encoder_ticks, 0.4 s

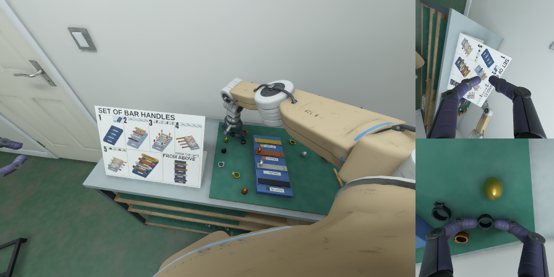R joints 77 16 -112 25 -63 5 76, 526 -397 812, 11 -19 -98, 87 49 0, 27, tips 0 -21 130, 0 23 131. L joints 121 71 -108 119 -46 6 -46, 463 273 1130, 55 -51 -67, 77 0 64, 14, tips 0 16 146, 0 -15 147. Torso joints 546. Base. Head -26 49. Camera 90 -33 1412, 59 -29 -75, -44 -90 0
2921,2226,773,2328,1335,2100,2916,27,0,-21,130,0,23,131,3421,2858,821,3406,1522,2119,1520,14,0,16,146,0,-15,147,546,0,0,2048,1754,2602

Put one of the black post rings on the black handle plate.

2917,2212,739,2308,1346,2130,2928,11,0,-20,128,0,16,127,3421,2857,821,3405,1522,2119,1520,14,0,16,146,0,-15,147,545,0,0,2048,1754,2602
